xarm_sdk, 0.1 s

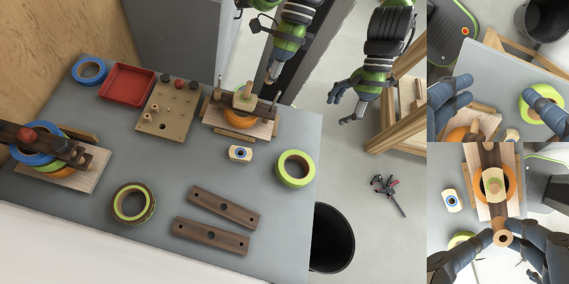R 387 58 1063, -4 -2 -100, -96 -29 4, 9, tips 0 -11 144, 12 16 146, -12 14 147. L 281 257 953, 14 -4 -99, 77 64 8, 57, tips 0 37 145, 12 -36 147, -12 -37 147. Base. Camera 820 149 1521, -38 -20 -91, -58 82 6
right.set_servo_cartesian([387.5, 57.9, 1063.5, 177.8, -0.4, -73.4])
right.set_gripper_position(63)
right.move_thumb(0.0, -11.4, 144.2)
right.move_index(11.5, 15.7, 145.9)
right.move_middle(-11.5, 14.4, 146.5)
left.set_servo_cartesian([280.8, 257.4, 953.0, 175.4, 6.8, 129.2])
left.set_gripper_position(382)
left.move_thumb(0.0, 37.1, 144.9)
left.move_index(11.5, -36.5, 146.9)
left.move_middle(-11.5, -36.7, 146.9)
base.move(0.0, 0.0, 0.0)

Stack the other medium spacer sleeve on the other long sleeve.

right.set_servo_cartesian([372.9, 92.8, 1048.0, 177.4, -0.1, -68.4])
right.set_gripper_position(0)
right.move_thumb(0.0, 5.8, 136.1)
right.move_index(11.5, 0.2, 140.1)
right.move_middle(-11.5, -3.3, 138.7)
left.set_servo_cartesian([280.7, 257.4, 953.0, 175.4, 6.7, 129.2])
left.set_gripper_position(386)
left.move_thumb(0.0, 37.4, 144.9)
left.move_index(11.5, -37.1, 147.0)
left.move_middle(-11.5, -37.1, 146.9)
